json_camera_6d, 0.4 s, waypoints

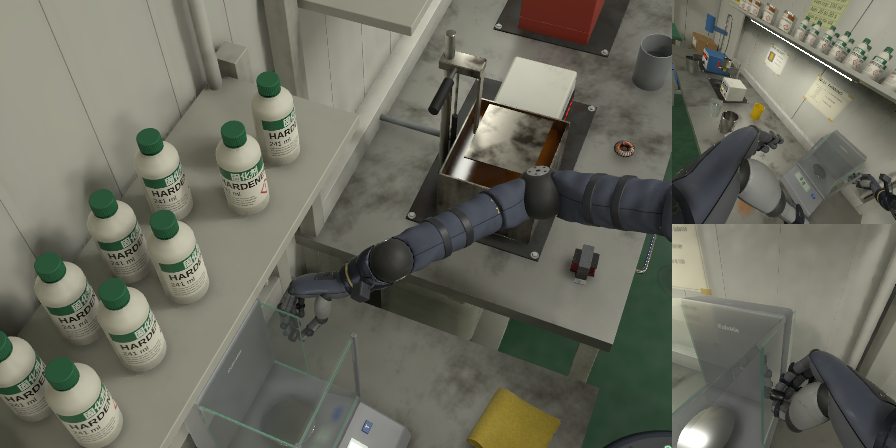R -72 188 1492, -34 85 40, -90 -42 12, 10, tips 15 33 124, 21 59 125, 4 56 125, -12 52 122, -28 54 109. L 329 349 1070, -55 -28 78, 75 -58 32, 96, tips 15 12 123, 21 -106 124, 4 -106 125, -13 -107 122, -28 -104 102. Camera 2306, -6 -59 -80
{"right": {"position": [-0.072, 0.188, 1.492], "rotation": [-0.271, 0.321, -0.907, -0.901, -0.415, 0.122], "gripper": 0.010, "thumb": [0.015, 0.033, 0.124], "index": [0.021, 0.059, 0.125], "middle": [0.004, 0.056, 0.125], "ring": [-0.012, 0.052, 0.122], "little": [-0.028, 0.054, 0.109]}, "left": {"position": [0.329, 0.349, 1.070], "rotation": [-0.369, -0.763, -0.531, 0.746, -0.584, 0.320], "gripper": 0.096, "thumb": [0.015, 0.012, 0.123], "index": [0.021, -0.106, 0.124], "middle": [0.004, -0.106, 0.125], "ring": [-0.013, -0.107, 0.122], "little": [-0.028, -0.104, 0.102]}}

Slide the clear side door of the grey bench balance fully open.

{"right": {"position": [-0.085, 0.183, 1.496], "rotation": [-0.271, 0.321, -0.907, -0.900, -0.419, 0.121], "gripper": 0.000, "thumb": [0.016, 0.043, 0.121], "index": [0.020, 0.052, 0.123], "middle": [0.004, 0.053, 0.123], "ring": [-0.012, 0.052, 0.122], "little": [-0.028, 0.054, 0.109]}, "left": {"position": [0.330, 0.349, 1.069], "rotation": [-0.369, -0.763, -0.531, 0.747, -0.583, 0.319], "gripper": 0.096, "thumb": [0.015, 0.012, 0.123], "index": [0.021, -0.106, 0.124], "middle": [0.004, -0.106, 0.125], "ring": [-0.013, -0.107, 0.122], "little": [-0.028, -0.104, 0.102]}}
